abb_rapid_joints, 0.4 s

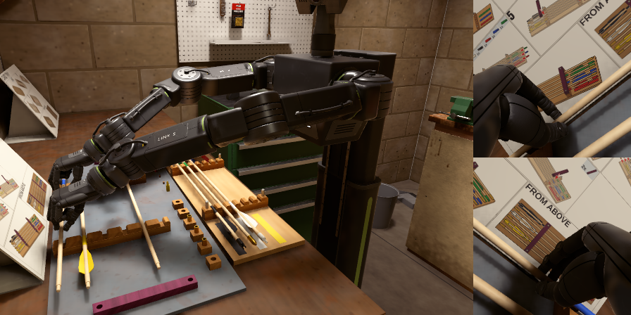R joints 88 12 -114 50 44 -36 77, 772 -97 44, 34 -1 -94, 94 -2 34, 5, tips 12 29 104, 20 47 106, 5 47 105, -8 34 53, -18 33 48. L joints 90 8 -119 47 50 -32 76, 775 82 45, 34 0 -94, -94 2 -34, 0, tips 12 -31 105, 13 -48 106, 5 -37 60, -8 -34 53, -18 -33 48. Torso joints 732. Base. Camera 715 797 445, -41 -84 -36, -90 44 1
T_ROB_R: MoveAbsJ [88.1,11.9,-113.6,50.0,44.1,-35.6,77.4], vmax, fine, tool0;
T_ROB_R: g_MoveTo 4.6;
T_ROB_R: Set_thumb [12.5,29.5,104.4];
T_ROB_R: Set_index [20.3,46.5,105.6];
T_ROB_R: Set_middle [5.4,46.8,105.1];
T_ROB_R: Set_ring [-7.9,33.9,53.0];
T_ROB_R: Set_little [-18.0,33.0,47.9];
T_ROB_L: MoveAbsJ [89.6,8.4,-119.0,46.6,49.7,-32.1,76.4], vmax, fine, tool0;
T_ROB_L: g_MoveTo 0.0;
T_ROB_L: Set_thumb [12.5,-30.6,104.6];
T_ROB_L: Set_index [13.4,-47.5,106.1];
T_ROB_L: Set_middle [5.4,-36.6,59.9];
T_ROB_L: Set_ring [-8.5,-34.1,53.0];
T_ROB_L: Set_little [-17.8,-33.1,48.1];
Set_torso [732.2];
Set_base [0.0,0.0,0.0];

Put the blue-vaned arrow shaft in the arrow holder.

T_ROB_R: MoveAbsJ [95.2,18.8,-111.9,69.1,44.5,-46.8,80.2], vmax, fine, tool0;
T_ROB_R: g_MoveTo 0.0;
T_ROB_R: Set_thumb [13.3,33.6,103.4];
T_ROB_R: Set_index [19.4,45.2,105.2];
T_ROB_R: Set_middle [5.0,45.5,104.7];
T_ROB_R: Set_ring [-8.0,33.9,52.9];
T_ROB_R: Set_little [-17.9,32.9,47.8];
T_ROB_L: MoveAbsJ [98.4,19.0,-117.5,69.3,47.4,-41.8,81.1], vmax, fine, tool0;
T_ROB_L: g_MoveTo 0.3;
T_ROB_L: Set_thumb [13.6,-35.4,103.6];
T_ROB_L: Set_index [13.8,-43.0,105.1];
T_ROB_L: Set_middle [5.4,-36.5,59.1];
T_ROB_L: Set_ring [-8.5,-34.1,52.1];
T_ROB_L: Set_little [-17.8,-33.1,47.3];
Set_base [0.0,0.1,0.0];
